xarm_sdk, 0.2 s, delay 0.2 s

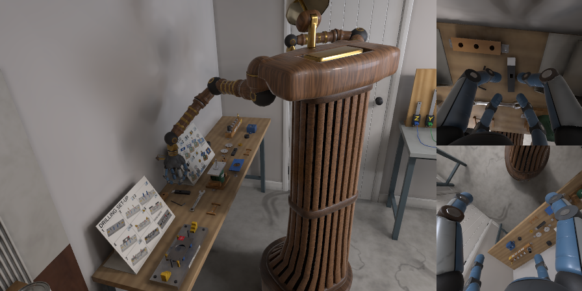R 498 -231 531, 0 0 -100, 71 71 0, 195, tips 0 -110 179, 109 0 179, 0 109 179, -109 0 179. L 480 638 103, -4 4 -100, 99 10 -3, 55, tips 0 38 178, 37 0 179, 0 -37 179, -37 0 179. Base. Camera -1193 1048 1195, 82 -35 -46, -43 -90 -8
right.set_servo_cartesian([498.0, -231.1, 530.9, -179.7, 0.0, 135.0])
right.set_gripper_position(850)
right.move_thumb(0.0, -109.6, 178.9)
right.move_index(109.4, 0.0, 179.0)
right.move_middle(0.0, 109.4, 179.0)
right.move_ring(-109.4, 0.0, 179.0)
left.set_servo_cartesian([479.7, 637.6, 102.9, -178.1, -2.3, 95.4])
left.set_gripper_position(241)
left.move_thumb(0.0, 37.5, 178.4)
left.move_index(37.1, 0.5, 178.5)
left.move_middle(-0.2, -37.4, 178.9)
left.move_ring(-37.2, 0.2, 178.7)
base.move(0.0, 0.0, 0.0)

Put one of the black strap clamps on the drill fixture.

right.set_servo_cartesian([497.8, -230.9, 531.0, -179.7, 0.1, 135.0])
left.set_servo_cartesian([479.4, 637.2, 97.1, -178.1, -2.3, 95.4])
left.set_gripper_position(240)
left.move_thumb(0.0, 37.6, 178.4)
left.move_index(37.2, 0.5, 178.5)
left.move_middle(-0.2, -37.6, 178.9)
left.move_ring(-38.0, -0.1, 178.5)
